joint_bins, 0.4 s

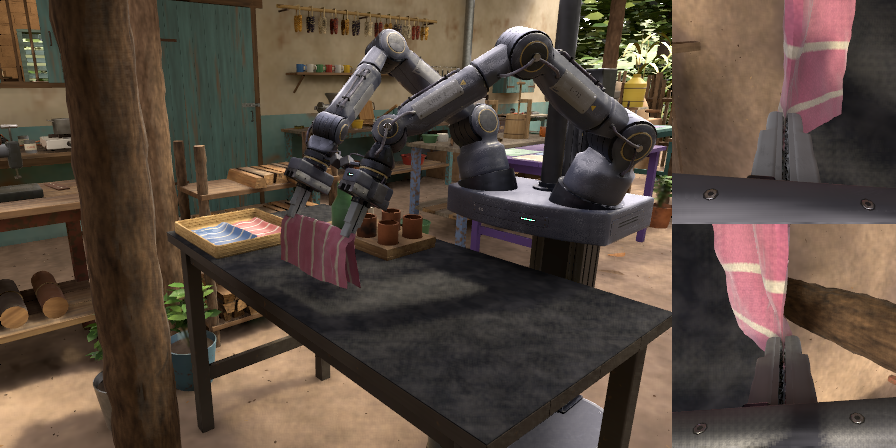R joints 12 46 8 83 -50 25 -61, 656 -270 185, 50 -1 -87, 87 -2 50, 2. L joints -31 67 -7 64 -42 37 -35, 659 -64 186, 50 -1 -87, -87 1 -50, 2. Torso joints 589. Base. Camera 1287 679 480, -60 -75 -27, -78 63 -1

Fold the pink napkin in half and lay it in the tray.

128 128 128 127 128 128 128 0 128 128 128 127 128 128 128 0 128 128 126 128
